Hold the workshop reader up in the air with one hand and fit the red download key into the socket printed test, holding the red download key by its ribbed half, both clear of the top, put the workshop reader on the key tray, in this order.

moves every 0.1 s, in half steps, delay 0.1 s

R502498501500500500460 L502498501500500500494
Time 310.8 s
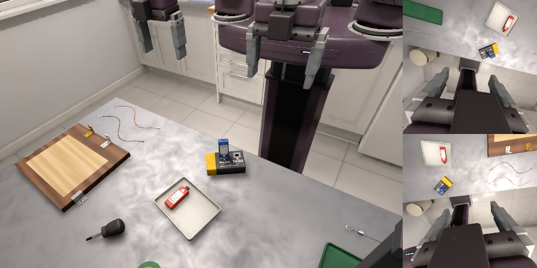C543 R473555385501600501415500553094e505450423 L532558347501600501415500553094e575453374

R502506495500500500460 L501506503498502504500
R501516483497502501460 L502516505494508508500
R499536462497504503486 L501534507486516516500
R500556441496506505500 L500554509480524526500
R498570425494508504500 L501566513477530533500
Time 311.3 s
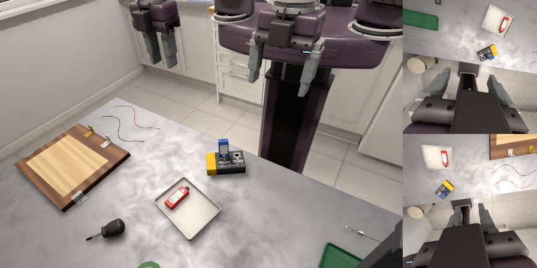C543 R473561379499600500417500555040e502452418 L532564348492599494421497561088e576453375

R499576419491508505500 L503570512473534536500
R499578419491508505500 L502570514470536537500
R497576418491508505500 L500570520472536538500
R497576418490508507500 L501570522476538535500
R497578418490508507500 L503570523479540532500
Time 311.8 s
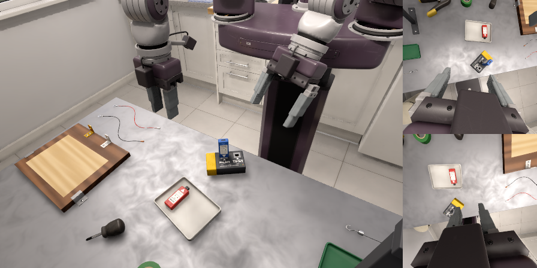C543 R471582357495600495421499561040e494466396 L532583352456587479446493584088e567462370

R499578419491508505500 L505572524482544531500
R499576419491508505500e493542462 L506572527484546530500e502630426
R499576423491506505500 L506572527486544527500
R499576432493506506500 L507572525488542523500
R499572454494504504500 L500568520490532517500
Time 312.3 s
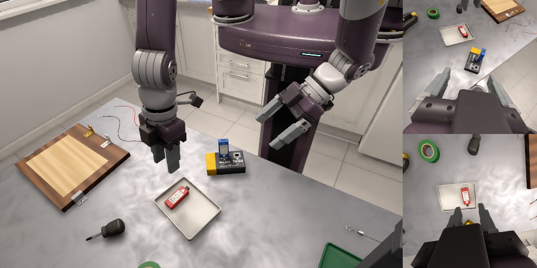C543 R470604336490599490426499567040e491486378 L532603358429570491486497599088e560493351

R498568475495502502500 L493566512495518511500
R497554492 L490554509498508504500
R498536499 L493536506
R499516502 L498518504
R500504500
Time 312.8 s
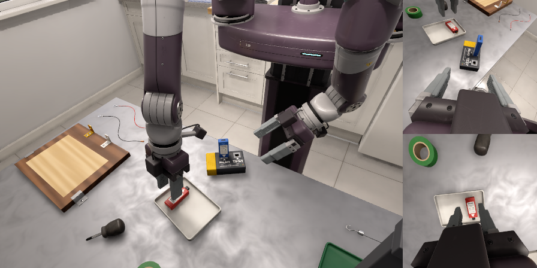C543 R470619330489599488427500568040e490502370 L530617361423564499498500600088e560514343

hold
hold
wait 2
R501498503
R500496504 L501498503
hold
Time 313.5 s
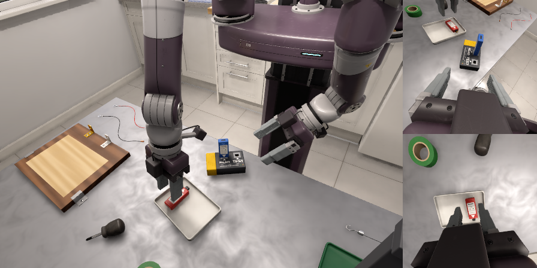C543 R469619330488599488427500568040e490503370 L530618360423564498498500600088e560515343

hold
L499500502
R500504500 L493504501
R498514499 L484512502
R495526498 L469524502
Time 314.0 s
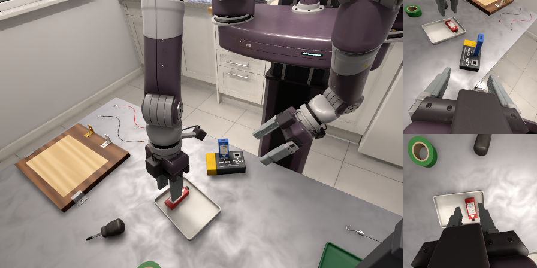C543 R469620330488599488427500568040e490503370 L529619360423564498498500600088e559515344

R493534495 L458534501
R493534495 L455536502
R495528498 L458532501
R498522499 L467526501
R500518500 L478520501
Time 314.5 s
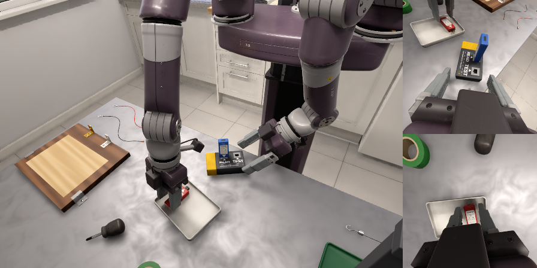C543 R467628329489599488427500568040e488511368 L518628360423564498498500600088e550523350

R500514500 L487512501
R500508500 L493506501
L496502500
hold
hold
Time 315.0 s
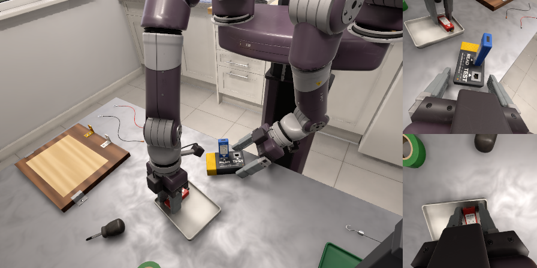C543 R467631328488599488427500568040e488515368 L515631360424564498498500600088e547526352

R502498501500500500460 L504498502500500500460
L502498501500500500460
L501498503500500500460
L501498503500500500490
L502498501499500502490
L502498501499500502490
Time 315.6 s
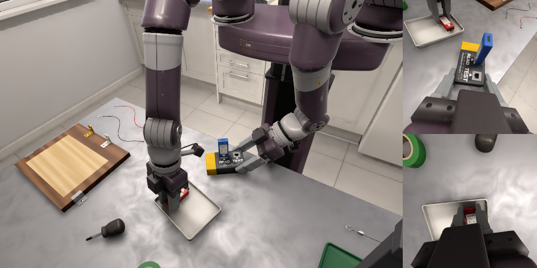C543 R467631328489599488427500568027e488515368 L515631360424565498498500600063e547526352

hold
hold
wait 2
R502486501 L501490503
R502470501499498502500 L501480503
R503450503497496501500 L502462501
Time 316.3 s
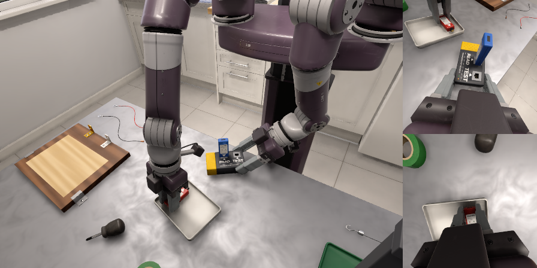C543 R467630328488599488427500568027e488514368 L515630360423564498498500600064e547525352

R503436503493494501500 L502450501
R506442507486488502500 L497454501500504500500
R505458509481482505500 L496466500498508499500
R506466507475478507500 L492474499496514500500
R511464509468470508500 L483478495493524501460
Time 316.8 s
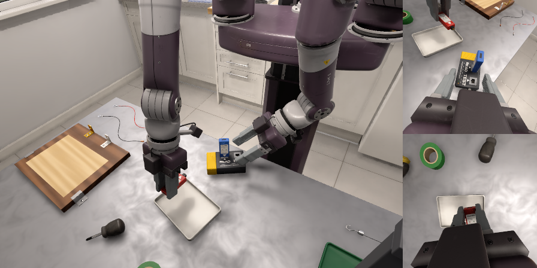C543 R468617329488596476420505560027e488500372 L515620360424565500501501600053e549514352

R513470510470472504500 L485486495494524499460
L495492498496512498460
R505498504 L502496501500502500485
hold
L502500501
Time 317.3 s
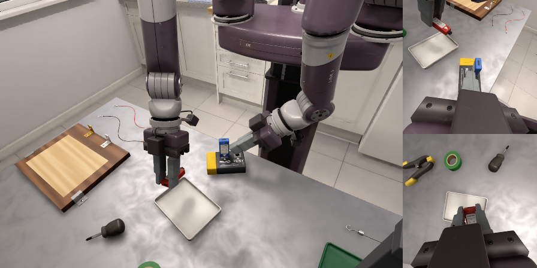C543 R469612331490590457411511545027e486495376 L512617359424565508514505599000e550510350

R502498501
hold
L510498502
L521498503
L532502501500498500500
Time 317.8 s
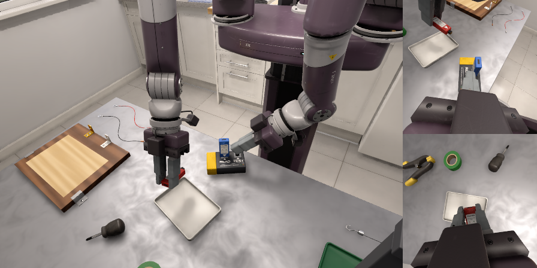C543 R469612331490590457411511545027e486495376 L513617359424565508514504599000e551510349

L540508503502494501540
L544514504504488500540
L541520505504484500540
R501498503 L533520506504484500540
L524516504504488502539
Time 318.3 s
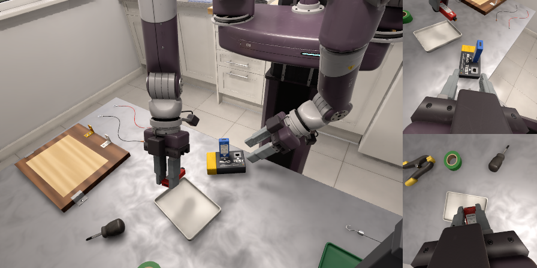C543 R469612331490590457411511545027e486495376 L523620360424564503505501600063e555515346

L514508502502492501500
hold
hold
L495508502
L486518502500498500500
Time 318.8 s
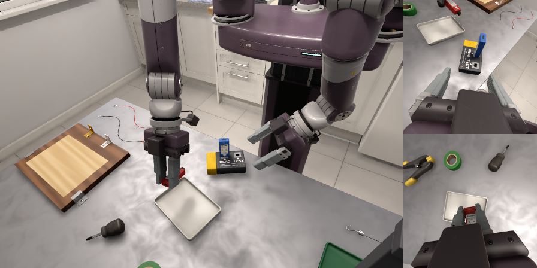C543 R469612331490590457411511545027e486495376 L526622360423564500500500600088e556519345

L477526503500496500500
L471532502500496500500
L471530502
L476522500
L485514500
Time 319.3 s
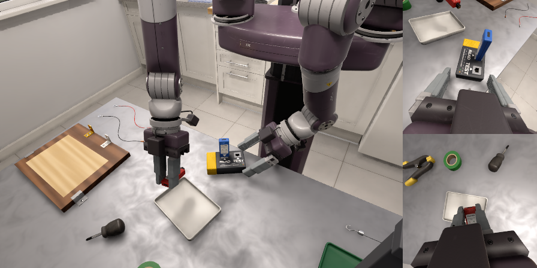C543 R469612331490590457411511545027e486495376 L518630360423564498498500600088e550525350

L491506500
L497502501
L499500502500498500460
L499500502500498500460
L499500502500500500460
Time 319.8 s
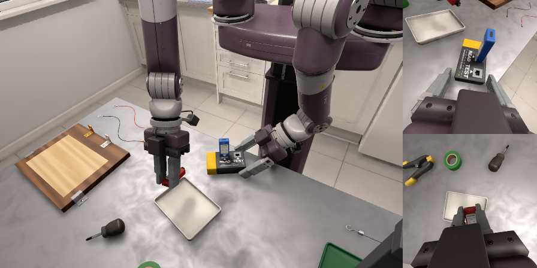C543 R469612331490590457411511545027e486495376 L517632360423564498497500600068e548527351

L501500503498500499490
L501500503498500499490
L501500503500500500490
hold
hold
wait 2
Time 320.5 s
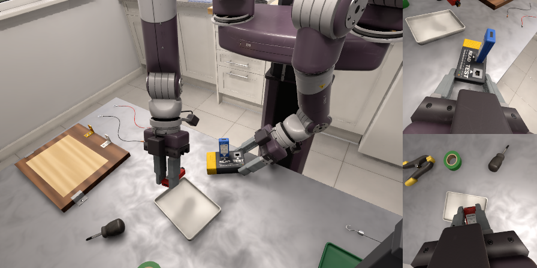C543 R469612331490590457411511545027e486495376 L517632360423564498497500600064e548527352

L502500501500500500510
L502500501500500500509
hold
hold
L497498501
L492494503498502499500
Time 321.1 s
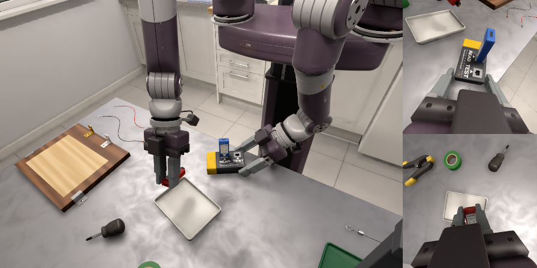C543 R469612331490590457411511545027e486495376 L517632360423564498497500600073e548527351

L492492503500504500500
hold
hold
hold
L501498503500500500460
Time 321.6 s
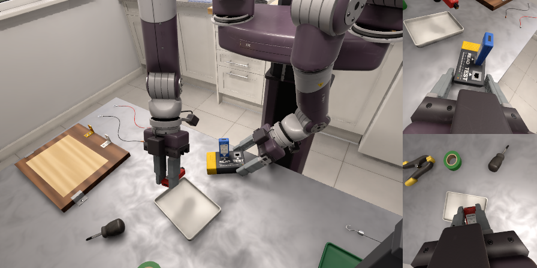C543 R469612331490590457411511545027e486495376 L515631360423564499499499600073e548526352

L501498503498500499460
L501500503500500500460
L502500501500500500490
L500500500500500500490
L500500500500500500490
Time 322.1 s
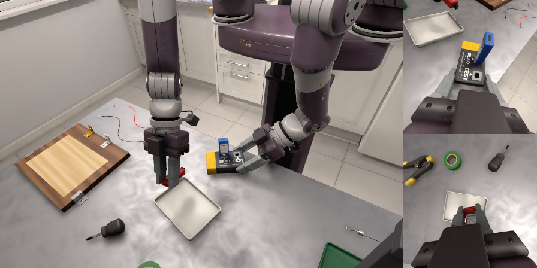C543 R469612331490590457411511545027e486495376 L515631360423564499498500600063e548526352

hold
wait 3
R503492503493494501500 L502488501
R507486505486488502500 L502476501
R510476511476478505500 L499458502497502501500
R512466512466470509500 L498444504497504501500
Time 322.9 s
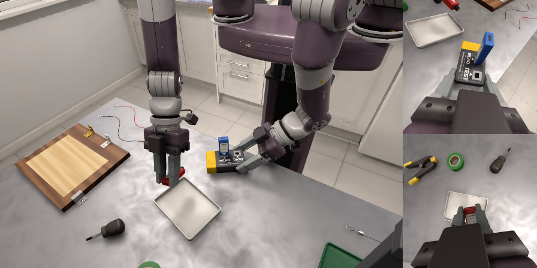C543 R470611331491588452409513541027e485494377 L515629360424565499498499600063e548523352

R517462516459464508500 L491446500497514501500
R519460517457462507500 L485458495493524501500
R519460517457460509500 L476470490489534500500
R519458517457460509500 L473480488489542500500
R520458520458460506500 L471484487487546499500
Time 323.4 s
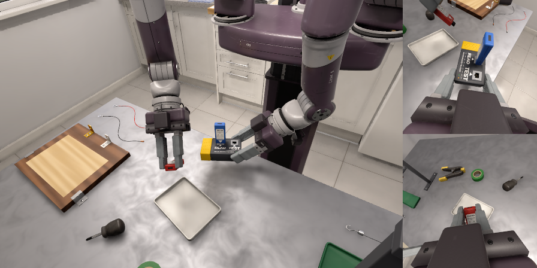C543 R473602334503568427401513509027e475495384 L513618360424565507512504599063e551510350

R522460520459458504500 L473484488487546501500
R522464520464454502500 L473482488487544501500
R522466520470450500500 L473484486487544501500
R523468523475446498500 L473484486487546499500
R522470525477444498500 L475484487487546499500
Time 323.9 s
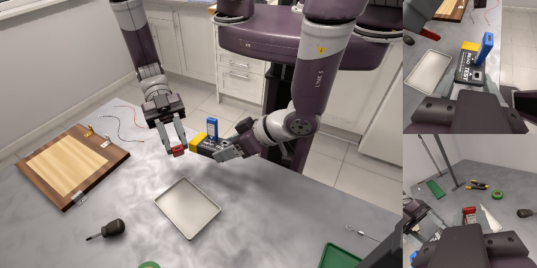C543 R479591339536537415408503462027e462501393 L504613356434568532556515581063e550505345

R519470526478444499500 L475484487487544501500
R519472526479444497500 L475486487487544501500
R521472527477444497500 L478486486487544499500
R520472529477446497500 L480486487487544499500
R518472530478446499500 L480486487487544501500
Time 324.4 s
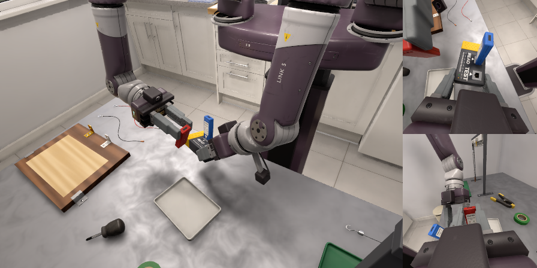C543 R484583346576520438438492422027e457506395 L496610352453574549585522547063e546504343

R518472530478446499500 L480486487487546501500
R516472529477446497500 L478486486487546499500
R517474527479448497500 L479486484487542499500
R522486520483456499500 L482488486489536500500
R527500512487468499500 L487490490491530500500
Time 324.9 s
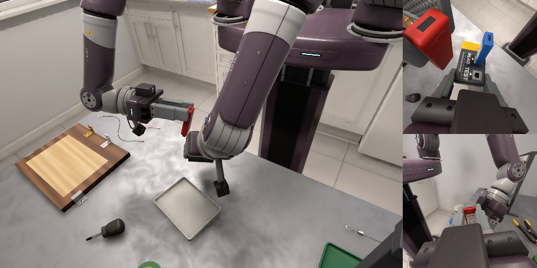C543 R487576354597510479482475405027e459512390 L490607348477580555597525504063e540507344

R534512502492482499500 L493492495496518500500
R537522496 L498494499497508501500
R527520494
R515514496
R508506497
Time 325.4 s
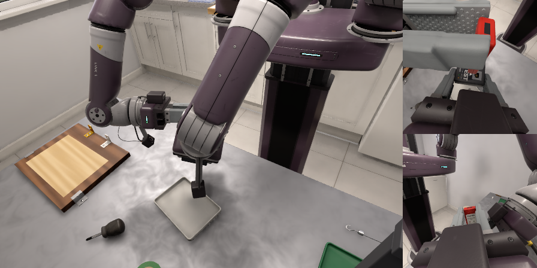C543 R495579354599508494496469405027e463517384 L488606347486583554596524488063e537509345

R504502500
L504498502502500501500
hold
hold
hold
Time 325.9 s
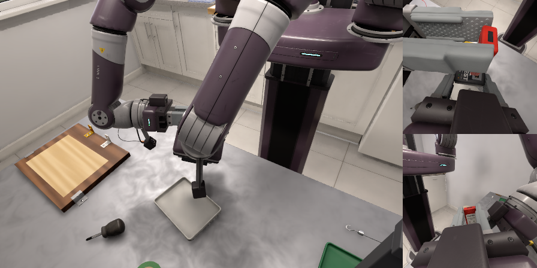C543 R495580354599508493496469405027e463518384 L488606347485583554596525488063e537509344

hold
hold
R504498500 L504496500
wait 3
R504500500
R507504499
R508510497497500501500
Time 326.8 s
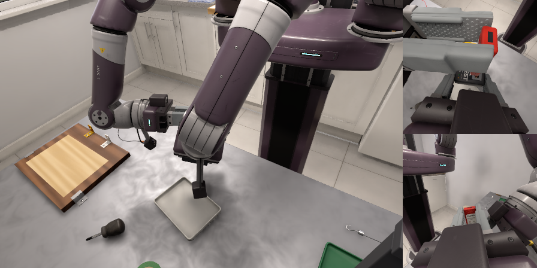C543 R496581353599508493496469405027e463518384 L488606346485583554596525488063e537509344

R508514497
R509514495499500502500
R509514495499500502500
R506512496
R503512497
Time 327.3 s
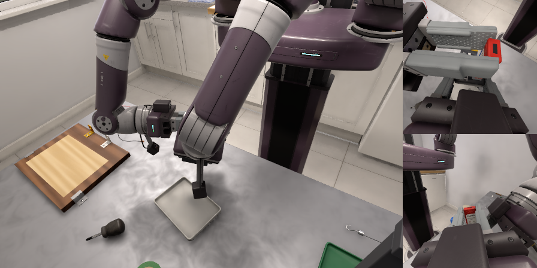C543 R497584352599509493497468405027e464521382 L488606346485583554596525488063e537509344

hold
R501508498
R502506496496502505500
hold
L504488506
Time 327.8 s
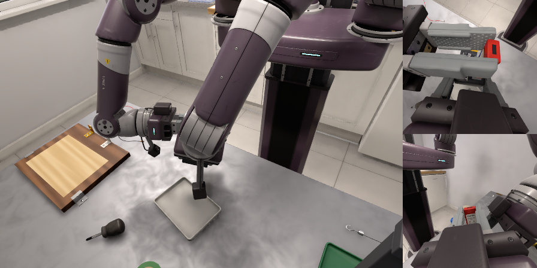C543 R497585352599508494497469405027e464523382 L488607346485584553596525487064e537509344

hold
hold
R503502497
R503498499
R504494500494500504500
R506492501
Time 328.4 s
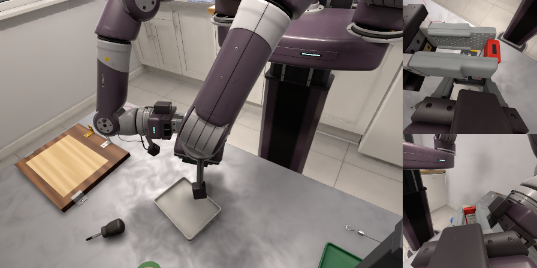C543 R497585352599509494497468405027e464522382 L488606346485583553596525487063e537509344

R506494501495500502500
hold
R502500501
R502504501
R502504501
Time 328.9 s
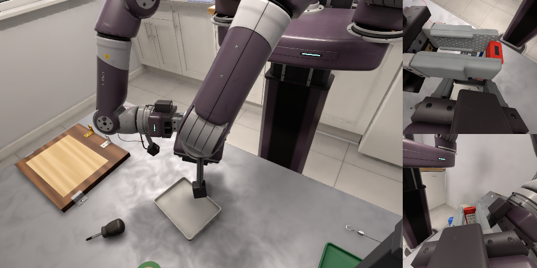C543 R497584352599510494498465406027e464520382 L488606347485583554596525488063e537509344

R502502501
hold
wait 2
R502500501
hold
R502502501
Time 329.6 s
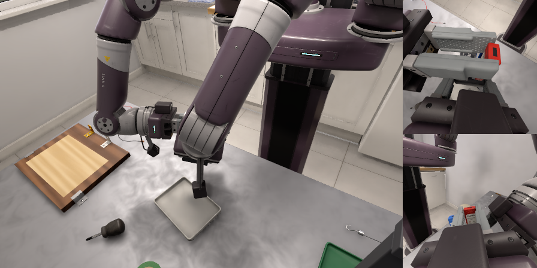C543 R497585352599510494498465406027e464522382 L488606347485583554596525488063e537509344

R501504503
R501504503
R502502501497500501500
hold
hold
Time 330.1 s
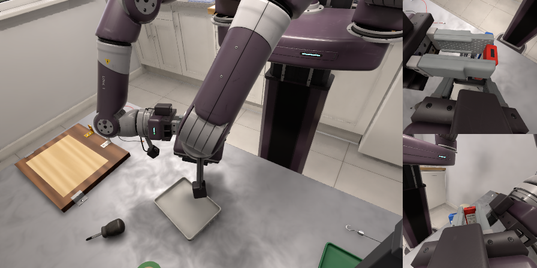C543 R497587352599510494498464407027e464523382 L488606347485583554596525488063e537509344

R504498502
R504500502
R502502501
R500502500
R501504498
R501506498499502502500
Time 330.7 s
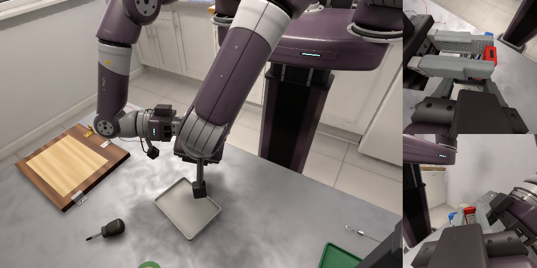C543 R497587352599510494498464407027e464524382 L488606347485583554596525488063e537509344

R501510498
R501512498498502504500
R499512497499502506500
R497512497
R497514497
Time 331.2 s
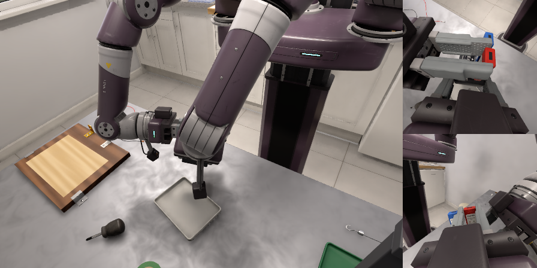C543 R496589351599510493498463407027e464525382 L488607346485583553596525488063e537510344

R498514495
hold
hold
R501504498
R502500501501500503500
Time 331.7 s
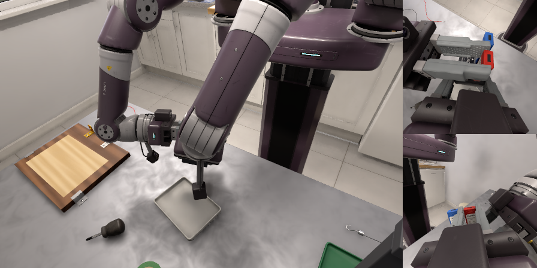C543 R496590351599511493498463407027e464527382 L488607346485583553596525488063e537510344

R502496501502500501500
R504492502503500499500
R504492502
R504494502501500498500
hold
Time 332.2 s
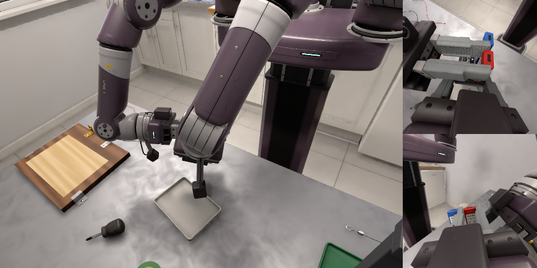C543 R496589351599510494498464407027e464526382 L488606347486583554596525488063e537509344

R504496502
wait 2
R504502502500500500500
R502504501499500502500
R501504498
R502504496499500502510
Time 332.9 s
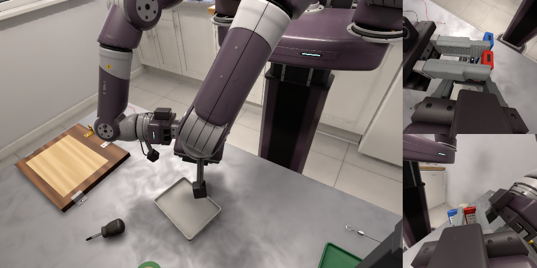C543 R496589351599510494498464407027e464526382 L488606347485583554596525488063e537509344

R502502496499502502506
hold
hold
hold
R498496504
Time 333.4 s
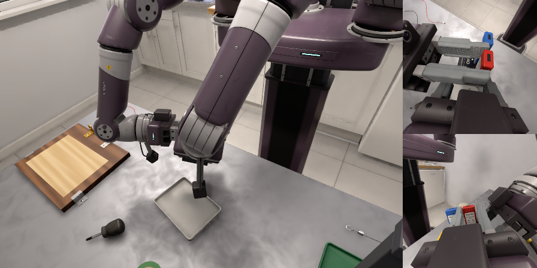C543 R496590350599510493497464407033e464526382 L488606347485583554596525488063e537509344

R491494505
R481488505
R473480506503498499500
R477464507 L502500495504494500500
R483450508505500498500 L501502487507484499500
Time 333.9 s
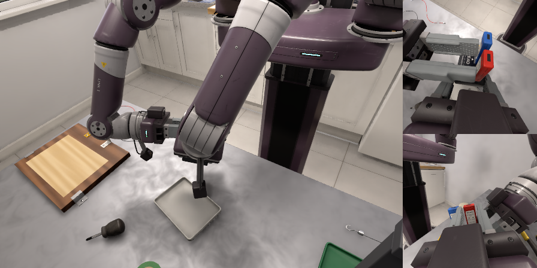C543 R491587351599510493497464407033e462526384 L488606347485583554596525488063e537509344

R493442506508500497500 L501508478512470497500
R503446503505500498500 L500514470517458496500
R506464501503500497500 L500516461521452496500
R506484501 L499516458521450496500
R504494500 L497518453523450497500
